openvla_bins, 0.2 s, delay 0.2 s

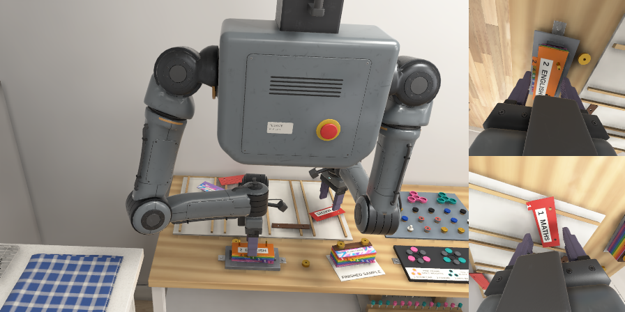R 341 161 1459, -6 85 52, 45 49 -75, 62. L 53 274 1257, -3 90 43, 0 -43 90, 61. Base. Camera 1692, 5 -86 -51

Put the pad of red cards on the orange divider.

128 128 128 128 128 128 169 129 124 126 128 128 128 168 128 128 128
